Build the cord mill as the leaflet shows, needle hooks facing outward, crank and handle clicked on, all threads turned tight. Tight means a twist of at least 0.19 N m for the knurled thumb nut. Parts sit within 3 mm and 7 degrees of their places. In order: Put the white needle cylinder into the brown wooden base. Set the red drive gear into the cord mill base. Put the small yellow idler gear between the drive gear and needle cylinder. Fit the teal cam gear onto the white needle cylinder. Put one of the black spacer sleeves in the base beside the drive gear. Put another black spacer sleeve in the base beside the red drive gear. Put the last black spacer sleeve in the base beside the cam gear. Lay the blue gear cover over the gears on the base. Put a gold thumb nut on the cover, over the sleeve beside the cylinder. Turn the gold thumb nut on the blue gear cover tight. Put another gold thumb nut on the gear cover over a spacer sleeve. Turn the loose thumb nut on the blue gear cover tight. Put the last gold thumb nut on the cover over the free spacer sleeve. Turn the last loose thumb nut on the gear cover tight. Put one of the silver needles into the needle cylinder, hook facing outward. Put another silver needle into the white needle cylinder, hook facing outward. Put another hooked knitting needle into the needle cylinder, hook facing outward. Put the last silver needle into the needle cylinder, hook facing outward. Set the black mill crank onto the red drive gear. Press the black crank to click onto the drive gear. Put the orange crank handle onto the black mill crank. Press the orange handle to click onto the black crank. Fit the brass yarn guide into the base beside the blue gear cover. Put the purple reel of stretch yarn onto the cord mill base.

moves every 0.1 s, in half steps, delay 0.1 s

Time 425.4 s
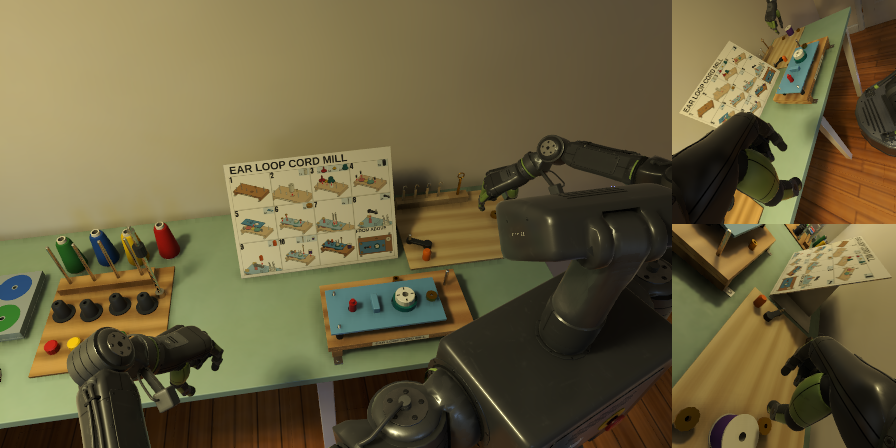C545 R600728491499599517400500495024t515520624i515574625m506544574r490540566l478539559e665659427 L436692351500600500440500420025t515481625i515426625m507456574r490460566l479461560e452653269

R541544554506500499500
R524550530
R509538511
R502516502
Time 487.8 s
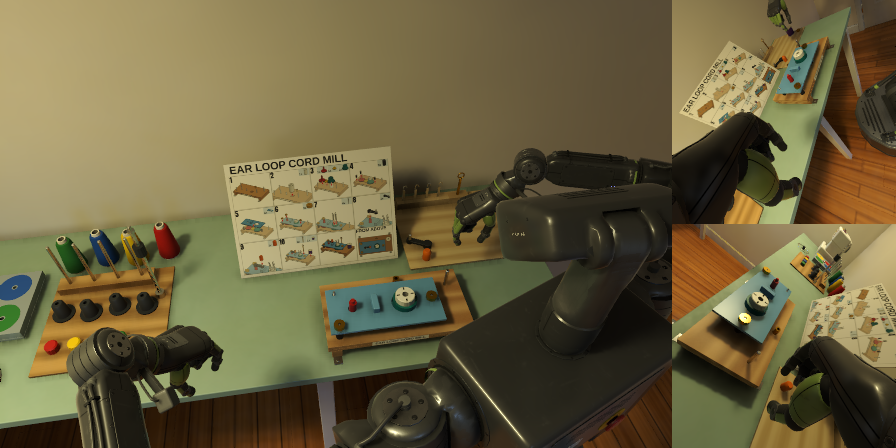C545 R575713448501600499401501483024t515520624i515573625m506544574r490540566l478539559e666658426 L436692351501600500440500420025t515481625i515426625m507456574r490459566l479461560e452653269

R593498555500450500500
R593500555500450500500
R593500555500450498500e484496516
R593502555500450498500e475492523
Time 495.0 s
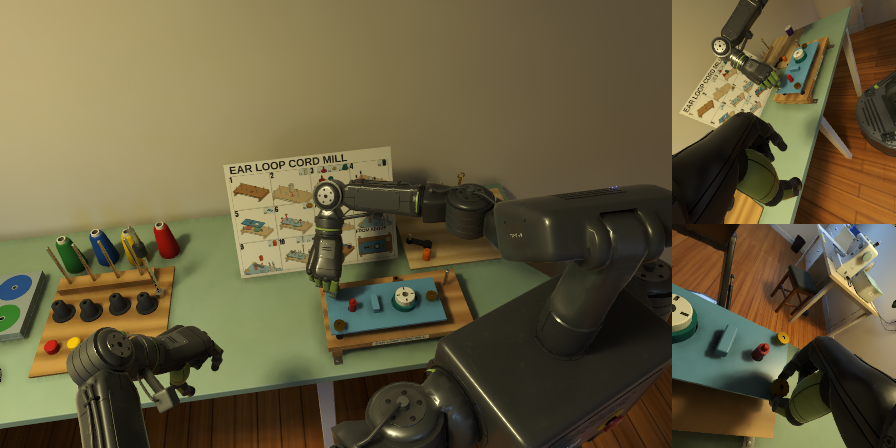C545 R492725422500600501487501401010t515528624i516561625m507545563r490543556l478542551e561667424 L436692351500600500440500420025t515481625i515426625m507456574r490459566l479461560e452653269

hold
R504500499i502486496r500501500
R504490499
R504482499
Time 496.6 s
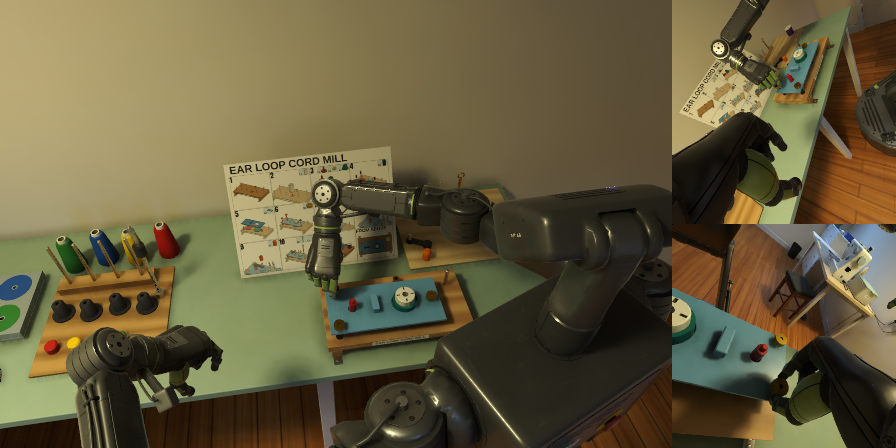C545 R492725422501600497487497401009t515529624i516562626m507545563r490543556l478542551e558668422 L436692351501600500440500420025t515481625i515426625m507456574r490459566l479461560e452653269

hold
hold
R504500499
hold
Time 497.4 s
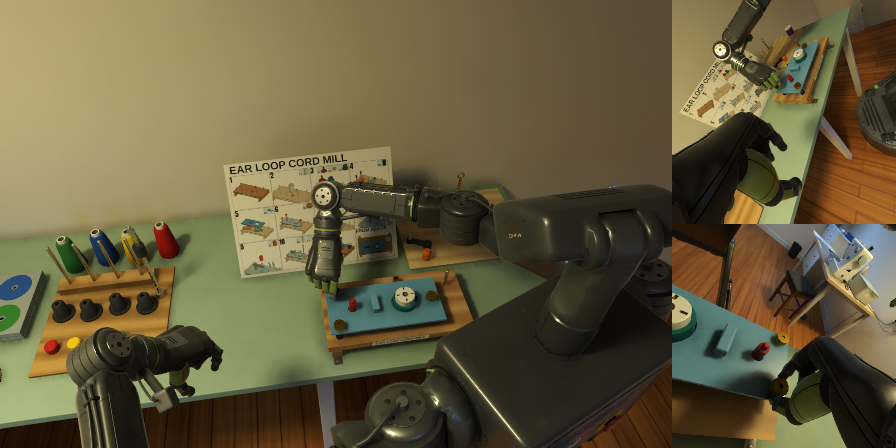C545 R492726422502600497488497401009t516530624i516563626m507545563r490543556l478542551e558668421 L436692351501600500440500420025t515481625i515426625m507456574r490459566l479461560e452653269

hold
R504498501500526500500e533494535
R504498501502554498500
R504498501502576498500
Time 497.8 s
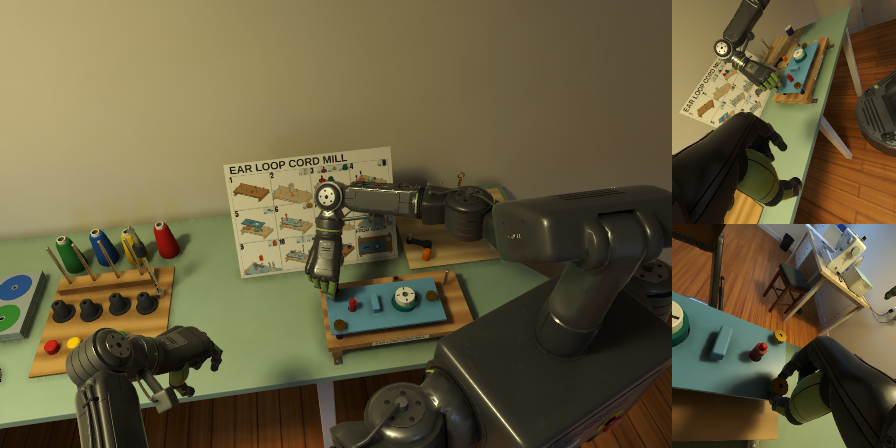C545 R492726422502600497475498403009t515530624i516563626m507545563r490543556l478542551e561668424 L435692351501600500440500420025t515481625i515426625m507456574r490459566l479461560e452653269

R504498501502590500500
R504496501500592500500e584474550
R502498500500586500500
R502498500502580498500e533432521
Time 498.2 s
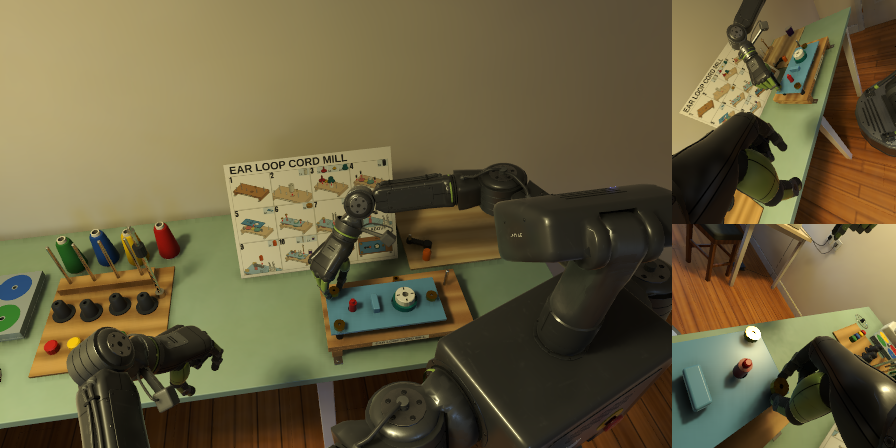C545 R492726422502600497423500436009t515530624i516563626m507545563r490543556l478542551e580665437 L436692351501600500439500420025t515481625i515426625m507456574r490459566l479461560e452653269

R502496498502570500500
R502498498502556500500
R502498498500548500500t504516495i502483494
R502498498500548500500
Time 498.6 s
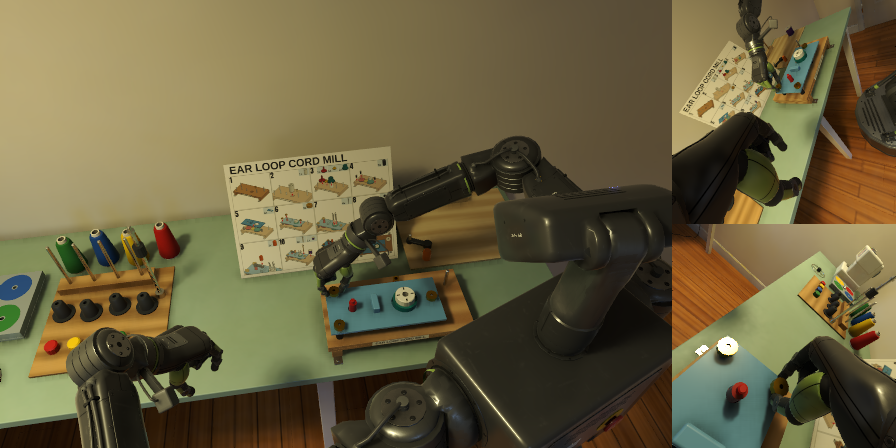C545 R492727422501600499402501479009t515530624i516562626m507545563r490543556l478542551e584651439 L435692351501600500440500420025t515481625i515426625m507456574r490459566l479461560e452653269

R504498499500548500500e476448481
R505498497500552498500e491492495
R505498497500556498500e501528506
R504498499500558500500e499548508
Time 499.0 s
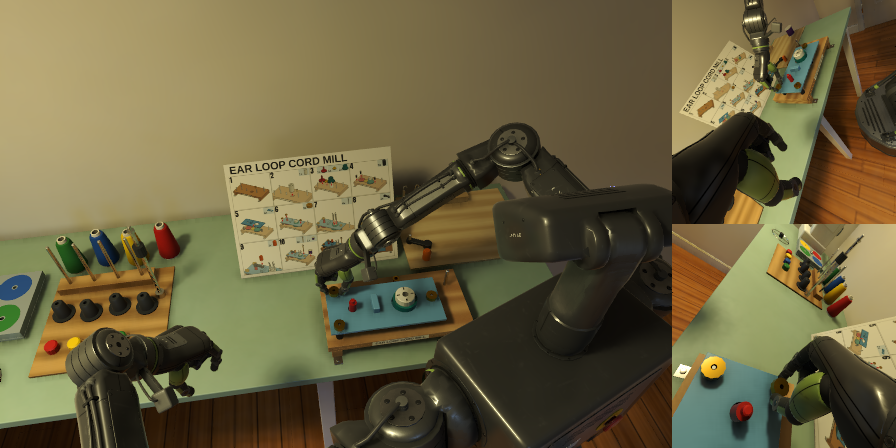C545 R492727422501600499401502516009t515530624i515563626m507545563r490543556l478542551e581641437 L435692351501600500440500420025t515481625i515426625m507456574r490460566l479461560e452653269

R502498498500564500500e493560505
R502500498500582500500
R502500498500600498500
R503500496500608498500e429540462
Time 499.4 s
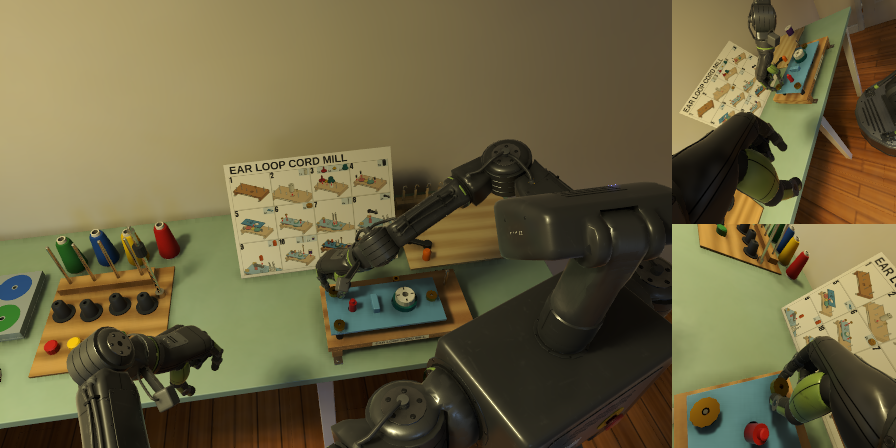C545 R492727422500600499423501564009t516530624i515562626m507545563r490543556l478542551e579651437 L436692351500600500439500420025t515481625i515426625m507456574r490459566l479461560e452652269

R502500498502612498500e430578454
R502500498500614498500e433604444
R504502499498612498500
R505502497500596498500
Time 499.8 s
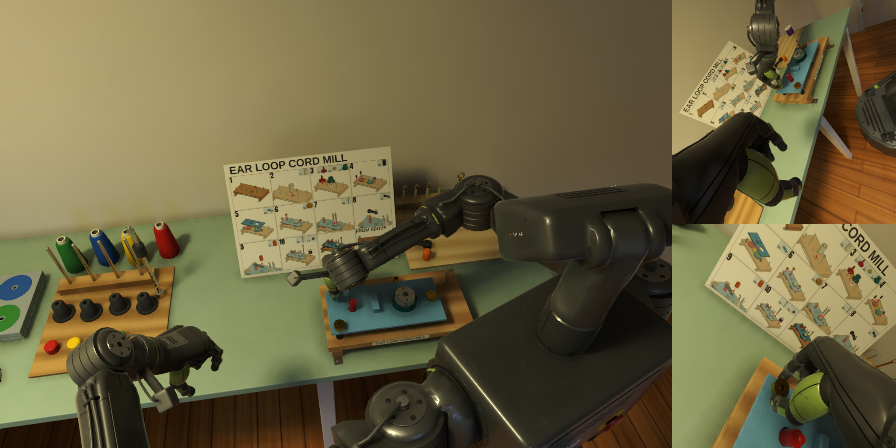C545 R492727422500600500494500600009t514529624i515562626m507545563r490543556l478542551e566665428 L436692351501600500439500420025t515481625i515426625m507456574r490459566l479461560e452652269

R505500497500574498500
R505502497498542498500
R505502497498516500500
hold
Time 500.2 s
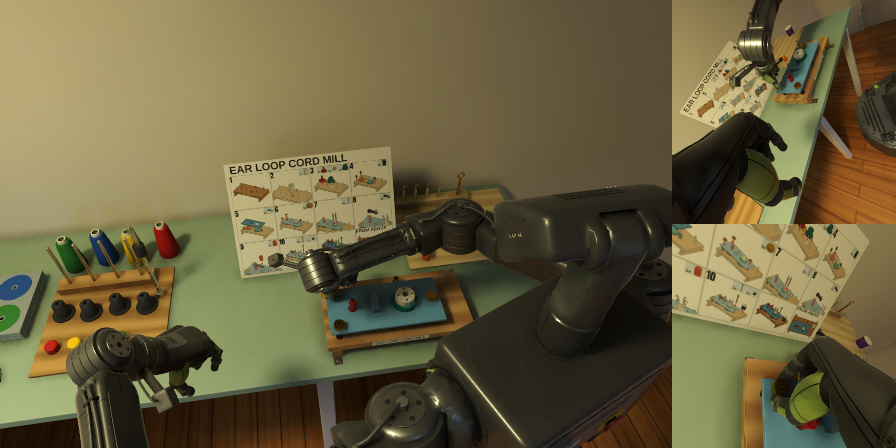C545 R492727422500600501537499593009t514529624i515562626m507545563r490543556l478542551e556671418 L435692351501600500439500420025t515481625i515426625m507456574r490459566l479461560e452653269

hold
Rt504513497i502488496
Rt501504499i500496499
Rt500499500i500501500
Rt500497500i500503500
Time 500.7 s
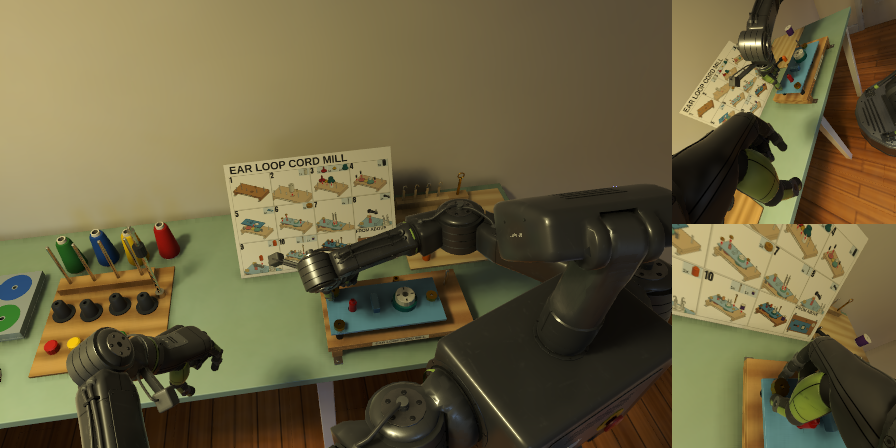C545 R492727422500600501538499593010t514529624i515563626m507545563r490543556l478542551e556671418 L436692351501600500439500420025t515481625i515426625m507456574r490459566l479461560e452653269

Rt500495500i500504500
Rt500493500i500507499m500498503r500498504l500498503
Rt501497500m500499504r500499503l501497505
Ri500503500m500498508r500498507l501497505
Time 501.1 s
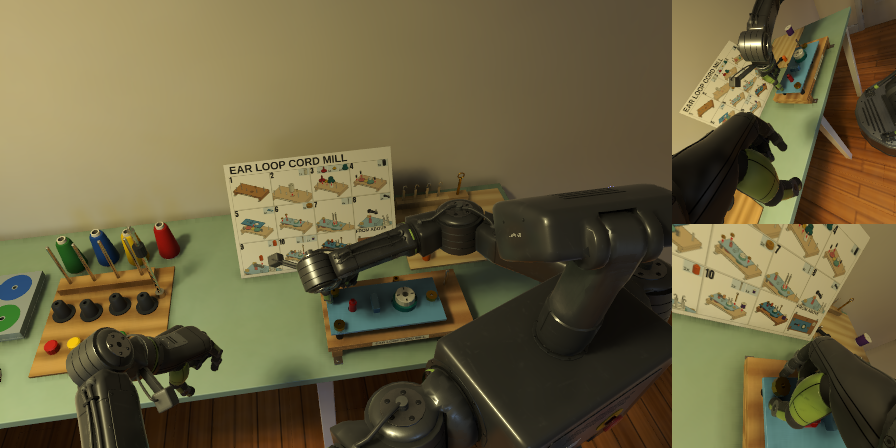C545 R492727422500600500538500593018t514523624i515569625m507544564r490542558l478541552e556671418 L435692351501600500440500420025t515481625i515426625m507456574r490460566l479461560e452653269

Rm500499507r500499504l501499505
R502496500i500499500m500500506
R502494500500496500500r500500502l500500503
R504492499500474500500i500499500r500500502
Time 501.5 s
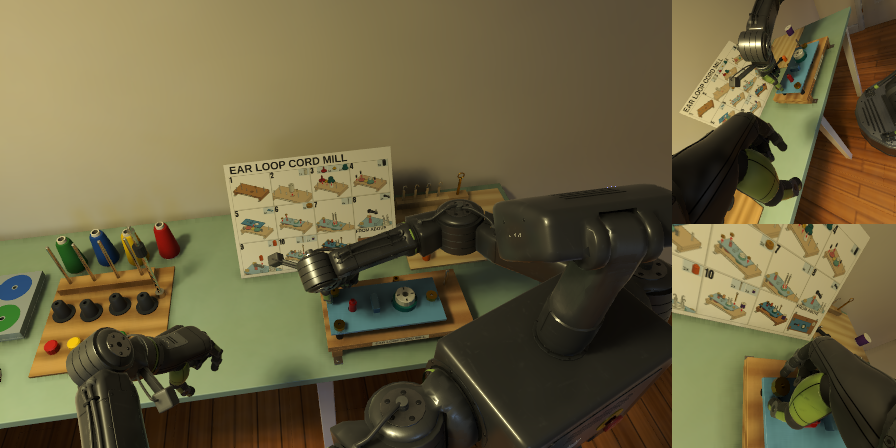C545 R492727422500600500537500593018t515523624i515570625m507543572r490541563l479539558e556671418 L435692351501600500440500420025t515481625i515426625m507456574r490459566l479461560e452653269

R504490499500450500500m500501502
R504486499500426500500r500500502
R504486499500408500500
R504490501500400500500e569496554
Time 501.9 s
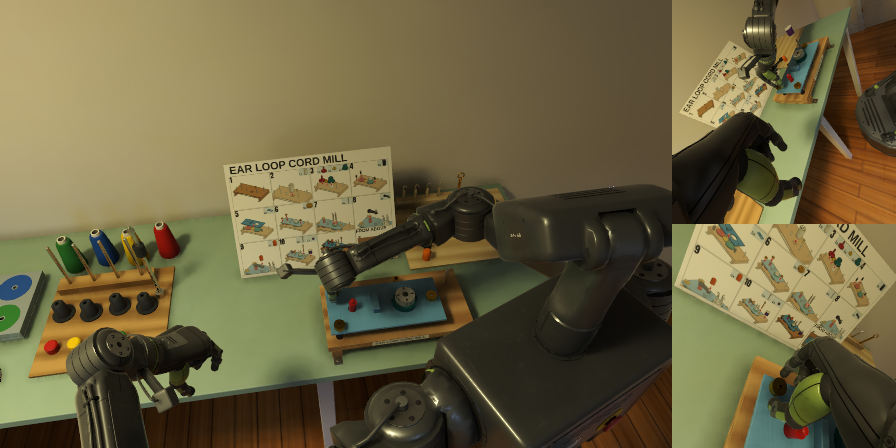C545 R492725422500600500495500600019t515523624i515570626m507544574r490541565l478539559e562669425 L435692351501600500440500420025t515481625i515426625m507456574r490459566l479461560e452653269

R502496500500400502500r500499501e576496551
R502498498500400502500
R502496498500400500500
R502498500498402500500
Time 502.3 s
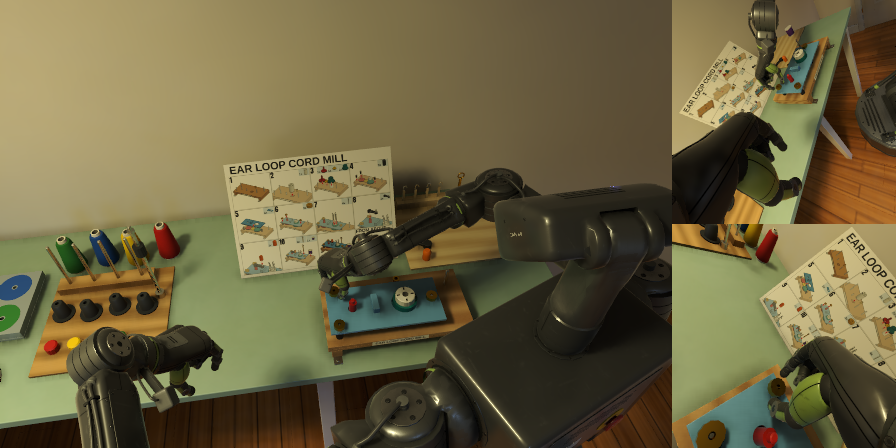C545 R492724422501600500428500570019t515523624i515570626m507544574r490540566l478539559e578667436 L436692351501600500439500420025t515481625i515426625m507456574r490459566l479461560e452653269

R502498500498404502500e548488521
R502498500500414502500
R502498502500424502500
R500498502498428502500
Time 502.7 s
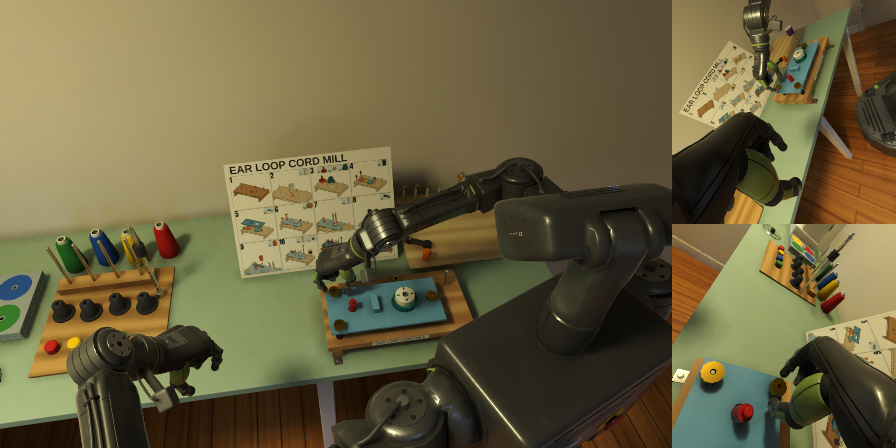C545 R492724421501600500400501509019t515523624i515570626m507544574r490540566l478539559e589665441 L436692351501600500440500420025t515481625i515426625m507456574r490460566l479461560e452653269

R500496502500428502500
R502498500500430500500
R504498499500428500500e474524486
R504498499500422500500
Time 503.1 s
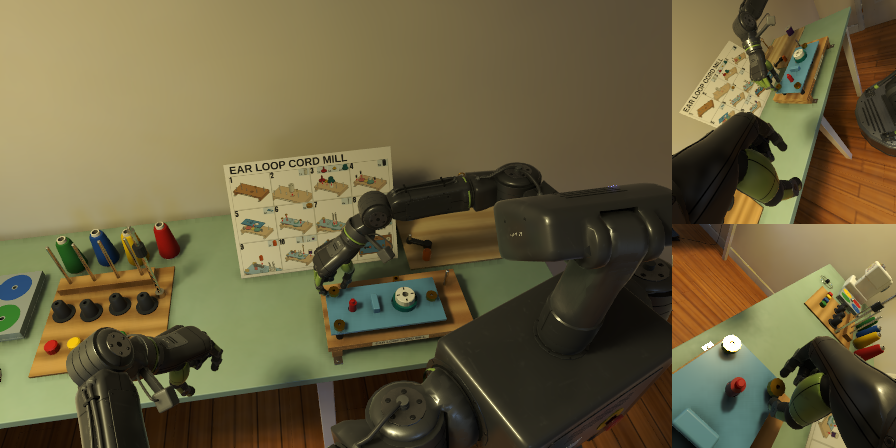C545 R492724422501600500409501459019t515523624i515570626m507544574r490540566l478539559e588667440 L435692351501600500440500420025t515481625i515426625m507456574r490459566l479461560e452653269

R502498498500416502500
R500504498500410502500e421510459
R502508498502406500500t500501501i500497500
R502508498502414500500t500503501i500495500
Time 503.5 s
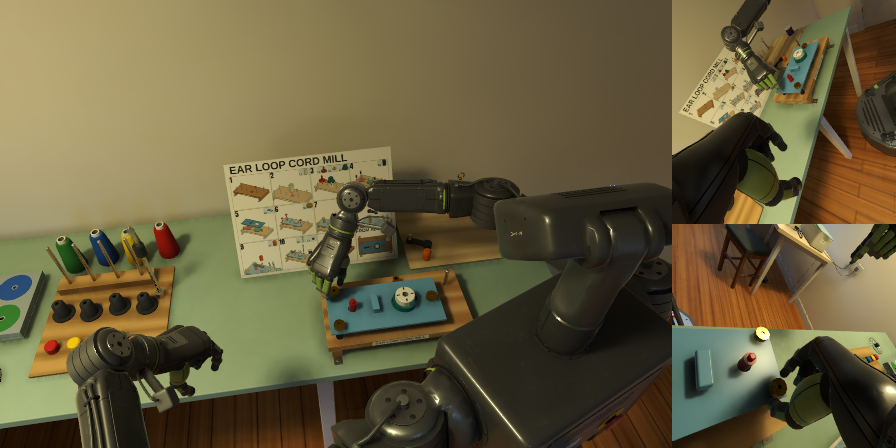C545 R492725422500600499451500413019t515523624i515570626m507544574r490540566l478539559e576671434 L436692351501600499440500420025t515481625i515426625m507456574r490460566l479461560e452652269

R502510498500430500500t500504500i500495500
R504508501502456500500t500505500i500494500
R506502501502482500500t500505500i500494500
Rt499500500i501494500
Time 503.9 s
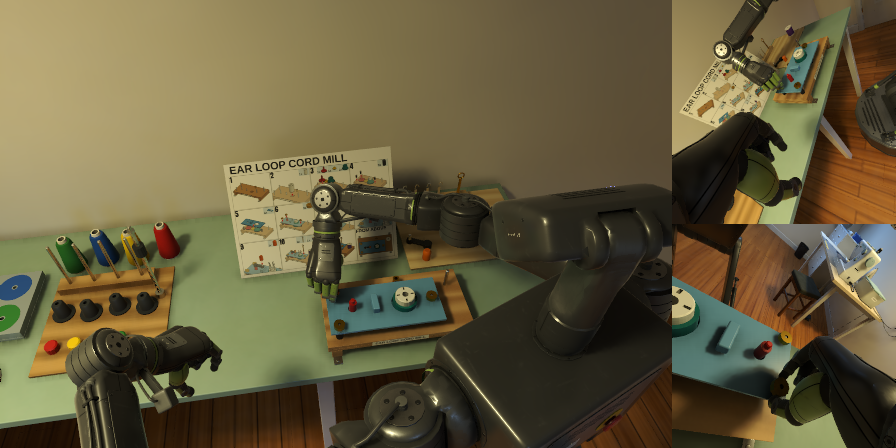C545 R492727422500600499493499400013t515527625i515564626m507544574r490540566l478539559e559670421 L435692351501600500440500420025t515481625i515426625m507456574r490459566l479461560e452653269

Rt500505498i501494498m500500499r500500499
Rt501511497i502488496m500500497r500500497l501501498
Rt502518495i503482493
R502498500502518500500t502516496i502483494m500500497r500500497l501500497
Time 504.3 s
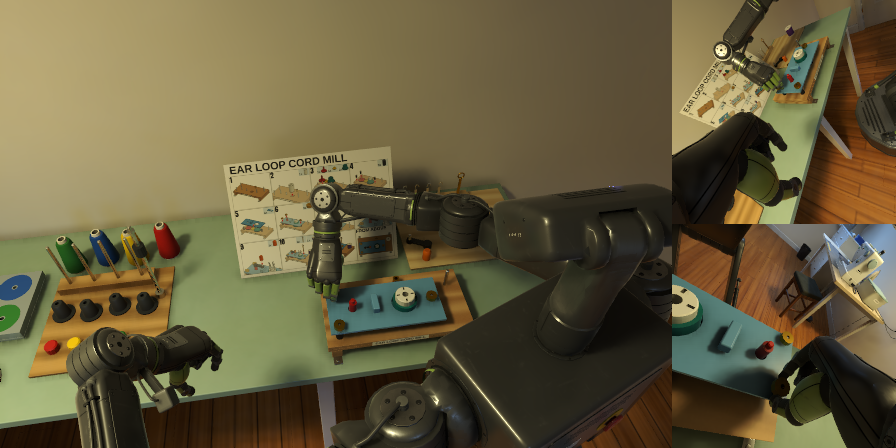C545 R492727422500600500493500400011t515528624i515563626m507544573r490540564l479539558e558670421 L435692351501600500440500420025t515481625i515426625m507456574r490459566l479461560e452653269

R504498501500544500500t502510498i502489497m500500497r500500497l500500498
R506498503500570500500m500500497r500500497l500500498e586512565
R504498503500590500500t503512497i502488496m500500497r500500497l500500498
R504498501500596502500t503513496i501485495m500500497r500500497l500501498e595498556
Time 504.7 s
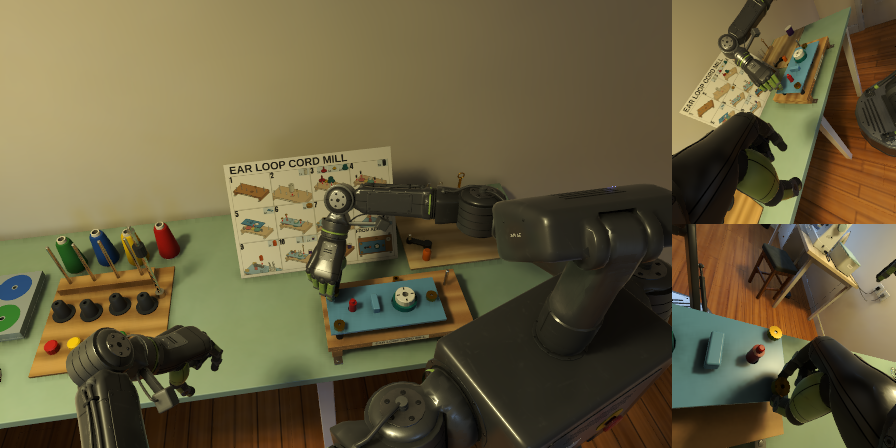C545 R492727422501600500457501410010t514529624i516563626m507544569r490540561l479540555e569672429 L436692351501600500440500420025t515481625i515426625m507456574r490459566l479461560e452653269

R504498501500592502500t504514496i502483494m500500497l500501498e579478543
R504496501500584502500t504515496m500500497r500501497l500501498e556460532
R504496501500578502500m500500497l500501498
R504496501500572502500m500500497l500501498
